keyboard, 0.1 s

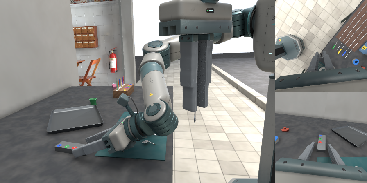R -172 301 549, -86 42 28, 31 0 95, 60. L 100 112 351, 1 100 0, -81 1 -58, 20. Camera 322, -1 24 97, 100 4 0

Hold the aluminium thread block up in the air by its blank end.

R> f1 L> x20
